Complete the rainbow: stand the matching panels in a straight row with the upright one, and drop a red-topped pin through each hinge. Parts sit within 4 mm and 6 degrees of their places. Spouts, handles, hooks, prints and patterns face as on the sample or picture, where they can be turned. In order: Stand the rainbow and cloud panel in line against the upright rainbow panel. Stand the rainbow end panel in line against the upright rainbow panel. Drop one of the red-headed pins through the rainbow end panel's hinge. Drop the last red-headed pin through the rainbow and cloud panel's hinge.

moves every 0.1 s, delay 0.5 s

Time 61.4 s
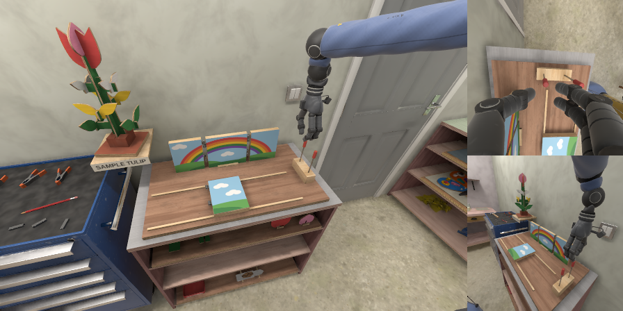C539 R579616432502600493523493403035t500471676i515528678m485528678e632503346 E491539

R499515497
R499519498
R499516498
R499510498e500506503
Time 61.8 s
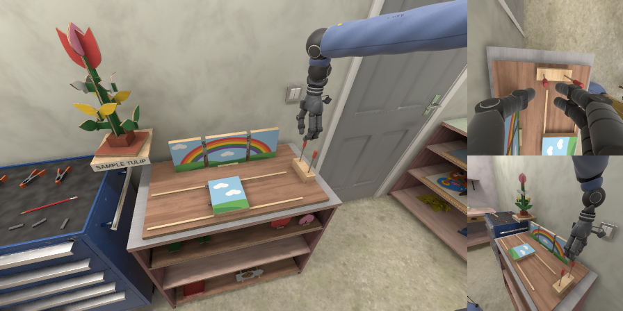C539 R579617432502600493523493403035t500471676i515528678m485528678e632503346 E491539

R499504498e499502502
hold
R499498499
hold
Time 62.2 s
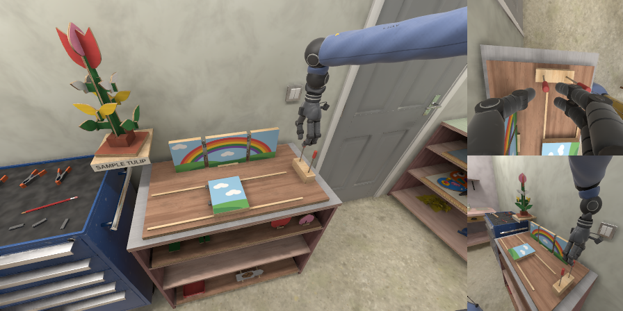C539 R579624431502600493523493403035t500471676i515528678m485528678e633507347 E491539

Rt500504501i500497501
Rt500503502i500493499
Rt500503502i500493498
Rt500505501i500492498
Rt500507500i500494499
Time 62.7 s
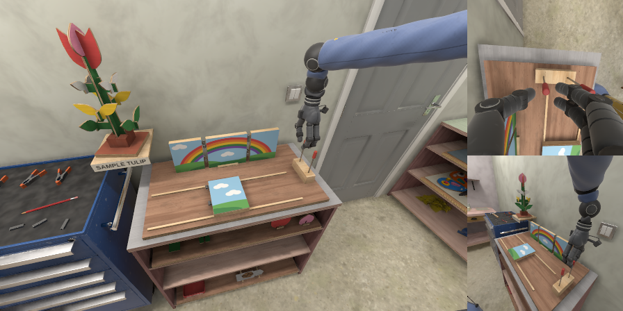C539 R579626431502600493523493403035t500471676i515528678m485528678e633507348 E491539

Rt500508499i500494499
Rt500508499i500494499
Rt500506499i500494499
Ri500494498
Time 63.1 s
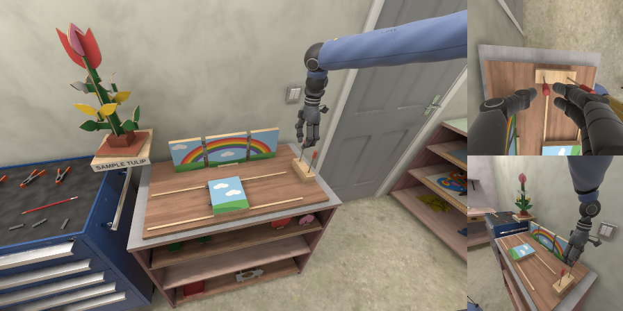C539 R579626431502600493523493403027t500475678i515521677m485528678e633507348 E491539

Rt500503499i500494498
Rt500504498i500493498
Rt500506497i500494498
Rt500506497
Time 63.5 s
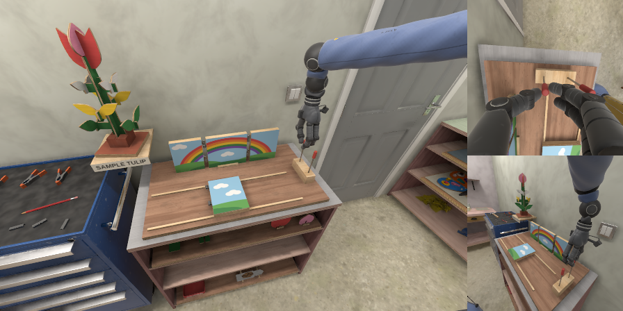C539 R579626431502600493523493403014t500484678i515514676m485528678e633507348 E491539

R499497499t500507497
R499493499500499500500t500507497
R499487499
R499479499
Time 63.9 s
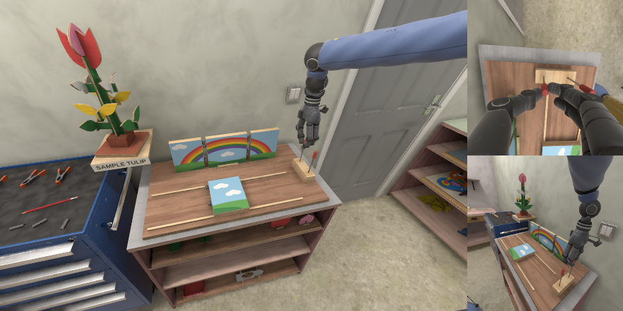C539 R579626431502600493523493403013t500485677i515513676m485528678e633507348 E491539

R499472499
R494466499
R487463500
R478463503e480483505
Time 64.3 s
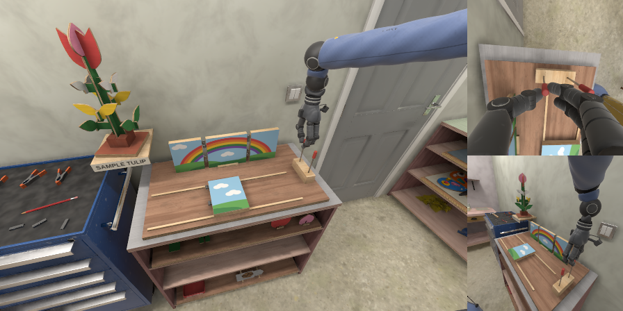C539 R579624431502600493524493403012t500486676i515513676m485528678e633506347 E491539

R468466505e472480508
R461468505e462473509
R457468506e459474509
R455469506e460482511
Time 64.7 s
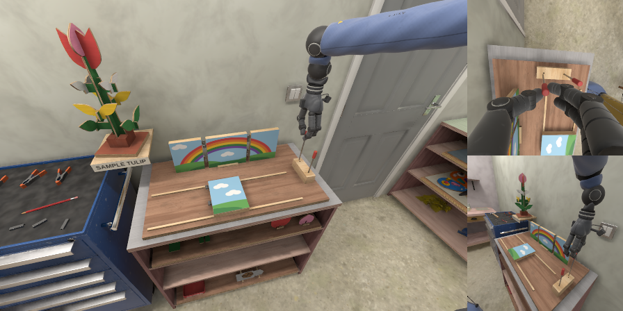C539 R576610432501600494524493403012t500486676i515513676m485528678e631500346 E491539

R455471506500500499500e457481510
R455472506e452478508
R453472506e453482508
R453474506e455490510
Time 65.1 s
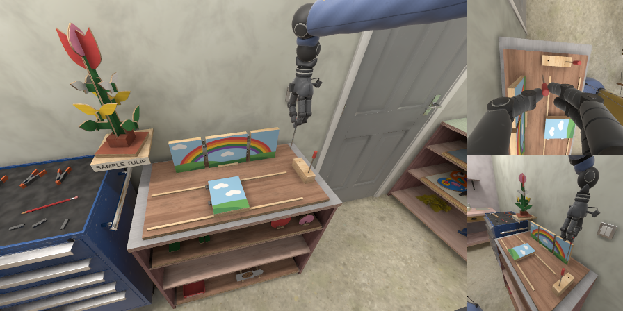C539 R561596435502600493524493403012t500486676i515513676m485528678e616488348 E491539

R453477506500500500500e452489508
R456484507e450489506
R460489508e455496508
R468496508
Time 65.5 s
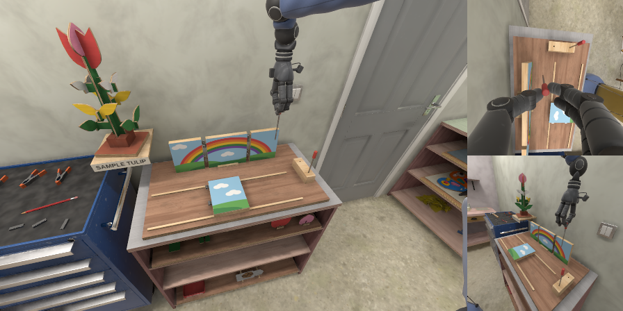C539 R541584438503600493523493403012t500486676i515513676m485528678e597478351 E491539

R478502507
R488504505500500500500
R495502503
R497500501
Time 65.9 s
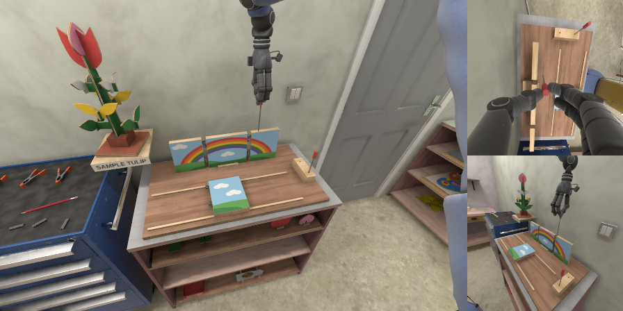C539 R522577442504600492523492403012t500486676i515513676m485528678e577473353 E491539

hold
hold
hold
hold
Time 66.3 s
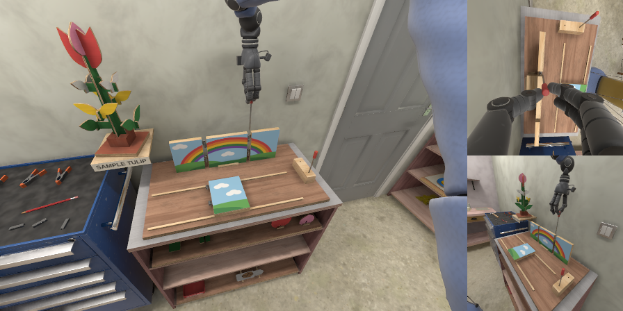C539 R515578445504600492523492403012t500486676i515513676m485528678e570475355 E491539

R500500499501500500500
R500501499502500500500
R500503499
R500506499501500499500
R499510499501500499500
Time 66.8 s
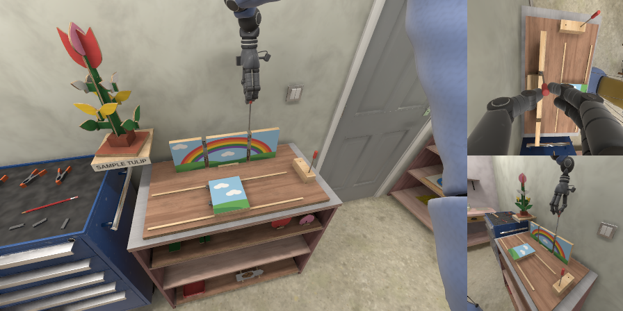C539 R515578445503600492523492403012t500486676i515513676m485528678e570476356 E491539

R498512498501500500500
R499513498
R500513499
R500515498
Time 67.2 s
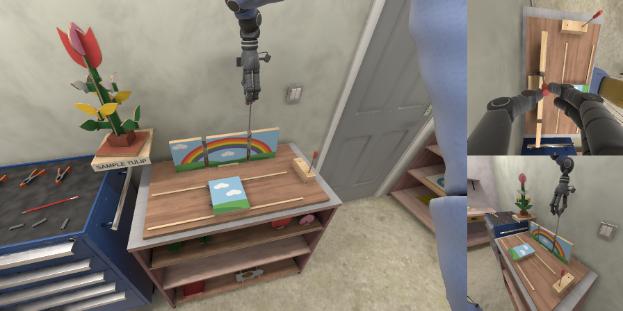C539 R516580445504600494523494403012t500486676i515513676m485528678e572476356 E491539

R499516498
R499519498
R499522498
R499525499
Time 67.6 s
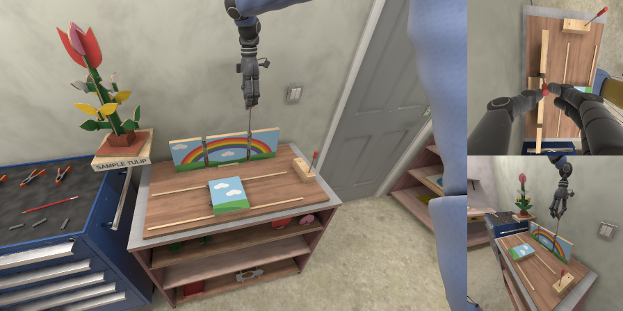C539 R516586445504600495523494403012t500486676i515513676m485528678e574480358 E491539

R499525498e500515509
R499524498
R499520498
R500519498
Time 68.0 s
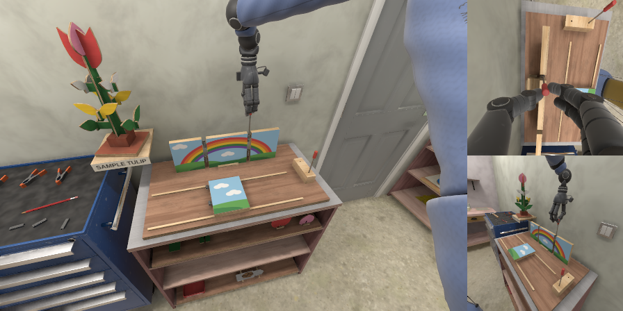C539 R516595445504600495523494403012t500486676i515513676m485528678e576484360 E491539

R500516499
R499514499
R499512498e502516508
R499508498e503517508
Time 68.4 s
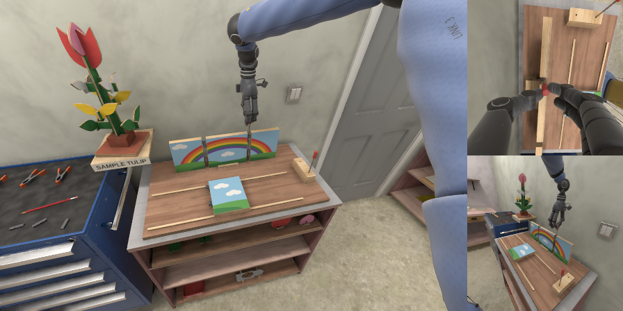C539 R515606445504600495523494403012t500486676i515513676m485528678e577490363 E491539

R499504499e502514506
Re500510504
hold
hold
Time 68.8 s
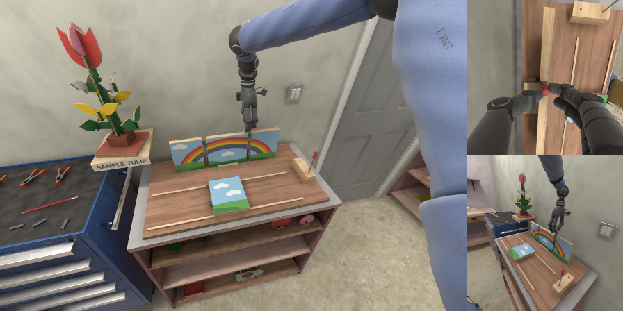C539 R516614445504600495523494403012t500486676i515513676m485528678e579495365 E491539

hold
Rt500500501i500495498
R499498499t500500501i500498499
Rt500500499i500501500m500501500
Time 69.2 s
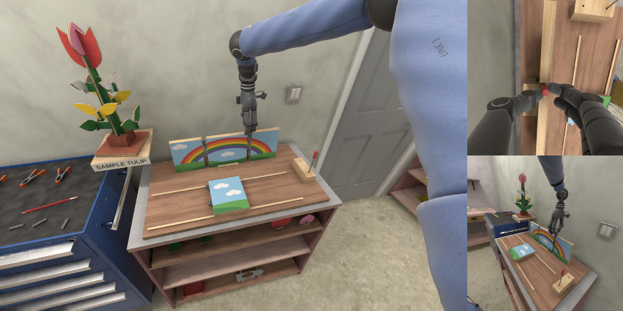C539 R515616445504600495523495403012t500486676i515513676m485528678e580497366 E491539

R499497498t500499499i500502500m500503500
R499494498t500497499i500503500m500504500
R500490498t500496500i500504500m500505500
R502484498t500487500i500510501m500506500
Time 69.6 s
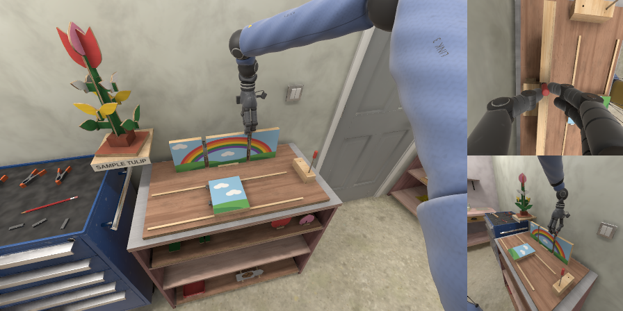C539 R516616445504600495523495403013t500485677i515513676m485528678e580497366 E491539

R506480496i500510502m500503500
R514478491i500508502m500499500
R522479487m500495500
R531484483i500502500m500494500
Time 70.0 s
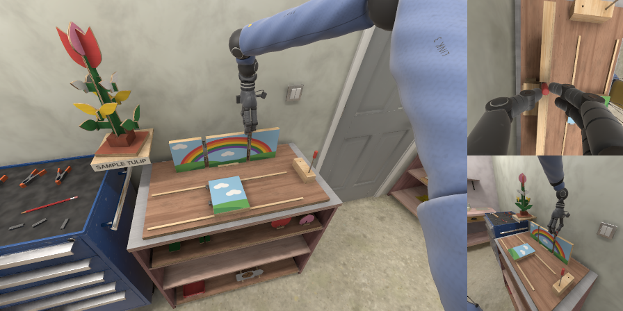C539 R515615445504600495523495403018t500483676i515516676m485531678e580496366 E491539

R538491480m500495500
R542497478499500500500i500501500e539498486
R543501478e540499484
R543503478499500501500e540502484
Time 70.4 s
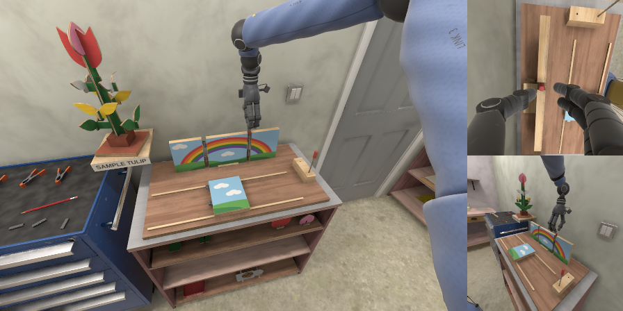C539 R520606443504600496523495403037t500471676i515526678m485534678e587491362 E491539

R543504478
R543505477
R543506477499500500500
R543507478
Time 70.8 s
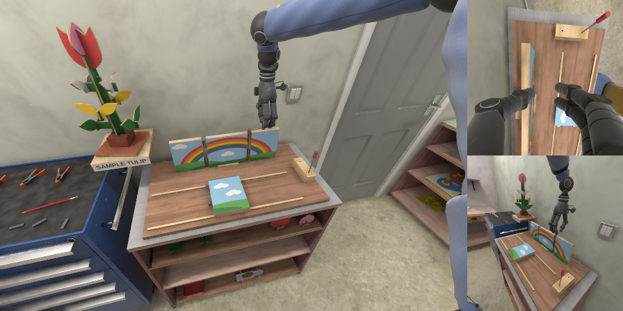C539 R538604434503600496523495403035t500471676i515527678m485528678e605489354 E491539

R542509478e534508481
R539509479499500500500e531508481
R536510480e528511483
R528510485e522511488
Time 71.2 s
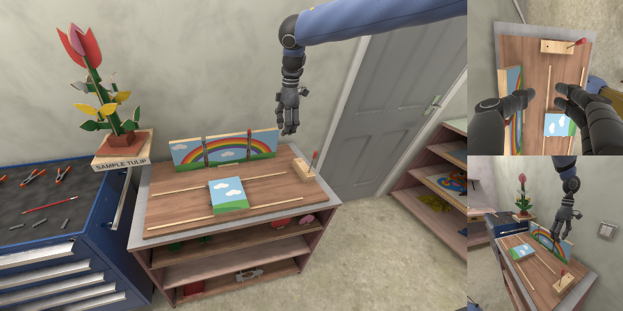C539 R557607425502600495524495403035t500471676i515528678m485528678e624491345 E491539

R520509489
R510507494
R503506497
R500502498
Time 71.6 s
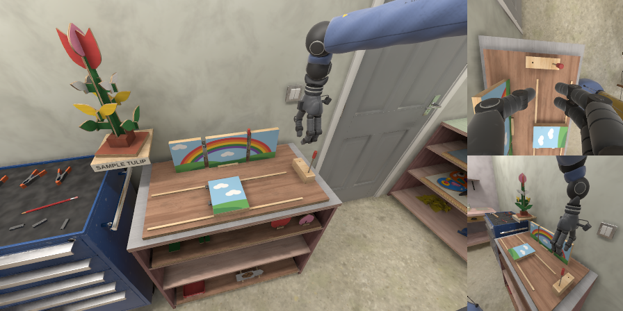C539 R576611416501600494524494403035t500471676i515528678m485528678e639494335 E491539

hold
hold
hold
hold
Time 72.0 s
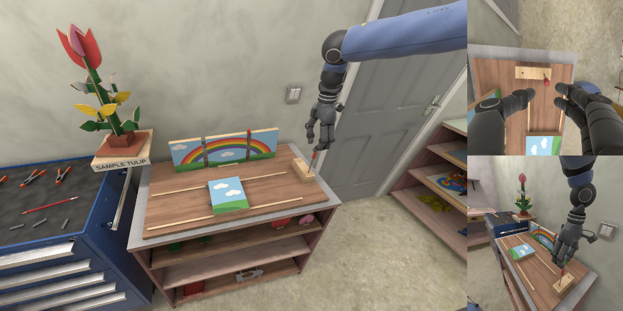C539 R583616412501600494524494403035t500471676i515528678m485528678e644497333 E491539

R498503499
R498509498500501500500
R498515497
R498518497e503517507
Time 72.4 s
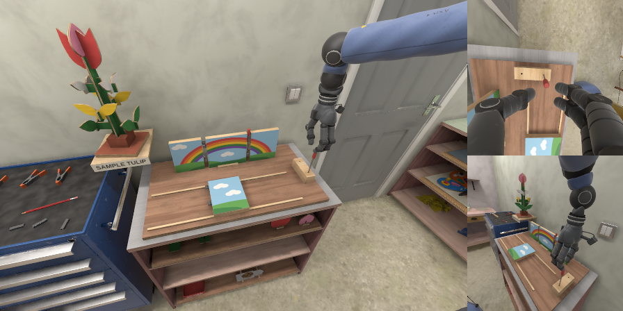C539 R584616412502600494524494403035t500471676i515528678m485528678e644497333 E491539

R499516498e505520506
R500510499e505518505
R499504498e503511503
hold
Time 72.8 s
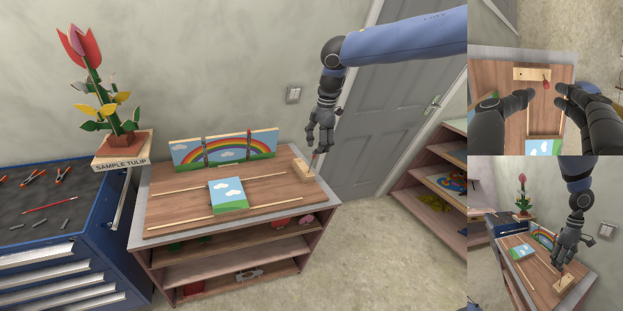C539 R583621412502600494523493403035t500471676i515528678m485528678e644499334 E491539

hold
hold
Rt500504501i500497501
Rt500503502i500493499
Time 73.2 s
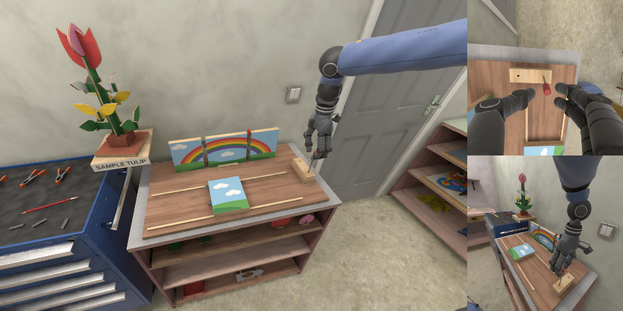C539 R583626412501600494523493403035t500471676i515528678m485528678e646505335 E491539

Rt500503502i500492498
Rt500505501i500492498
Rt500507499i500493498
Rt500508499i500494499
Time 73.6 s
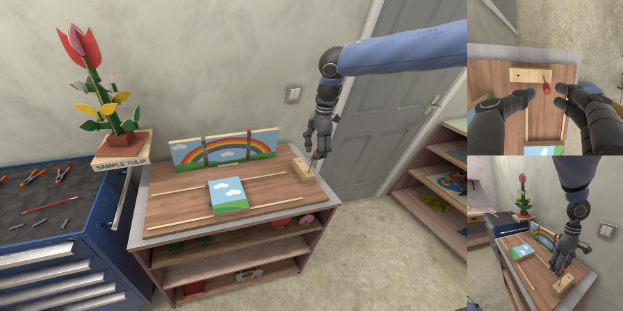C539 R583626412501600494523493403034t500471677i515527678m485528678e646505336 E491539

Rt500508499i500494499
Rt500506499i500494499
Ri500494498
Rt500504499i500493498
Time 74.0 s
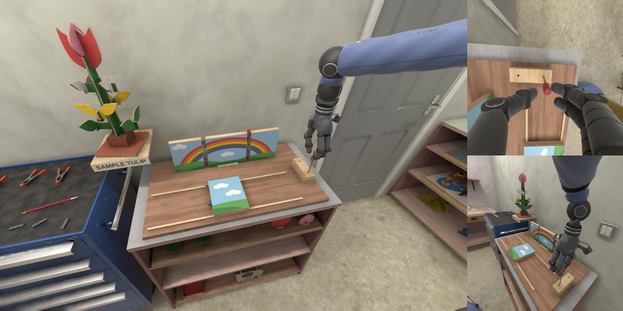C539 R583626412501600494523493403023t500477678i515518676m485528678e646505336 E491539

Rt500506498
Rt500508497i500494498
R499497499t500509496
R500493499t500510496
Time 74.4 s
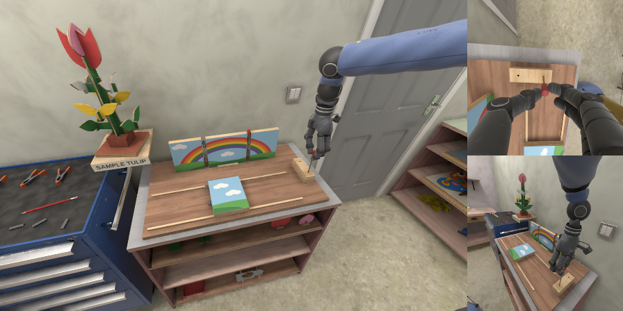C539 R583626412501600494523493403014t500484677i515513676m485528678e646505336 E491539

R500488499t500510496
R500480498
R498473499
R493468500
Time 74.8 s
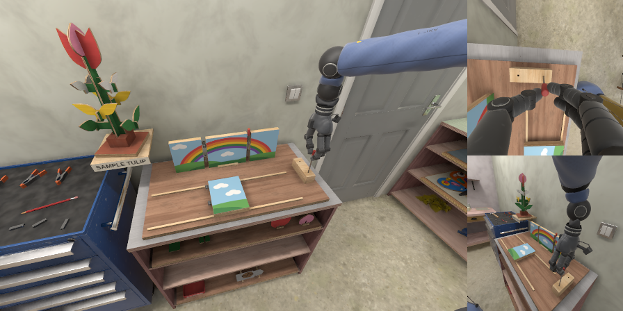C539 R583626412501600494523493403012t500485677i515513676m485528678e646505336 E491539

R487467501
R476469503e481482507
R467474504
R459478505
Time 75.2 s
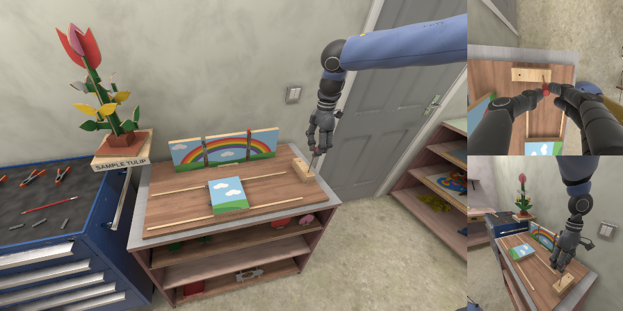C539 R583618412501600494523494403011t500487676i515514676m485528678e646502333 E491539

R455481506
R452482506
R451482506500499500500e463488519
R451482505e457479515
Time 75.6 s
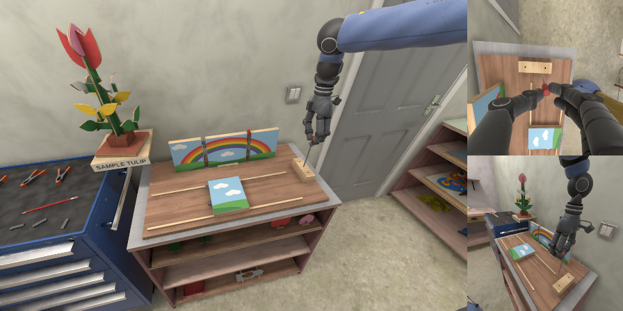C539 R574606413502600494523494403011t500487676i515514676m485528678e639495336 E491539

R450481505500500500500e455476512
R451481505e457483512
R452482506
R452483507500500500500
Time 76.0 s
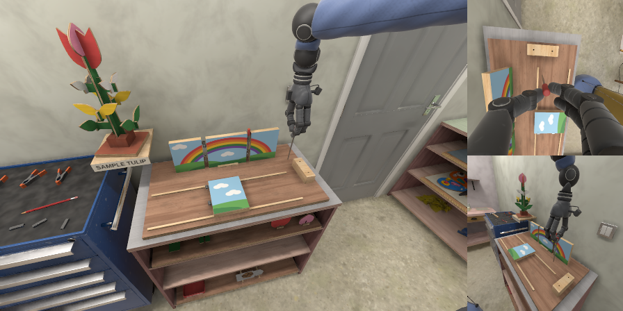C539 R553598416502600493523493403011t500487676i515514676m485528678e625489343 E491539

R452483507
R451485506
R450485506501500500500e453488507
R450485505e448482502
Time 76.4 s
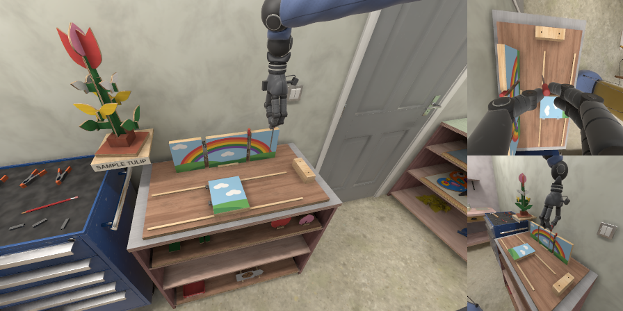C539 R532590419503600493523493403011t500487676i515514676m485528678e606480348 E491539

R450484505e449489503
R451486506
R451486507
R451488507500500500500
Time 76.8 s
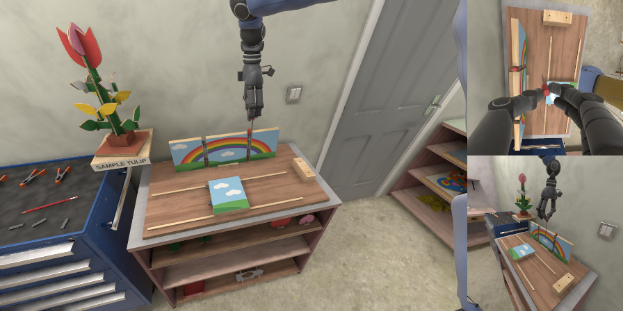C539 R511584423503600493523492403011t500487676i515514676m485528678e586476352 E491539

R450491506
R453495506
R458499506501500500500
R468503507
